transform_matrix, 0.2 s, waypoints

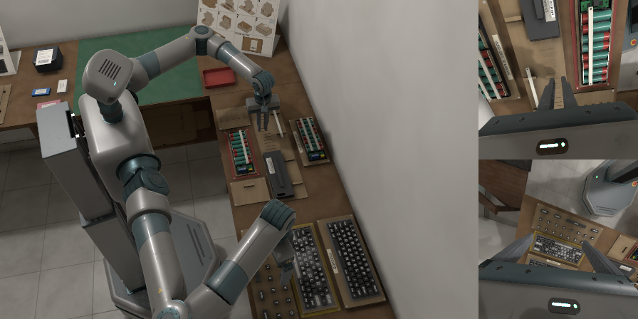R 356 -531 1050, 0 0 -100, 0 100 0, 128. L 602 105 859, -1 0 -100, -98 20 1, 17. Base. Camera 120 -959 2191, 20 57 -80, 93 -37 -4
right matrix: -1.000 0.000 -0.002 0.356 0.000 1.000 0.001 -0.531 0.002 0.001 -1.000 1.050; gripper: 0.128
left matrix: -0.199 -0.980 -0.009 0.602 -0.980 0.199 -0.001 0.105 0.003 0.008 -1.000 0.859; gripper: 0.017
base: 0.000 0.000 0.000

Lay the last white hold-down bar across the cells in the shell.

right matrix: -1.000 -0.001 -0.001 0.356 -0.001 1.000 0.001 -0.531 0.001 0.001 -1.000 1.050
left matrix: -0.208 -0.978 0.000 0.664 -0.978 0.208 -0.002 0.128 0.002 0.000 -1.000 0.859; gripper: 0.020
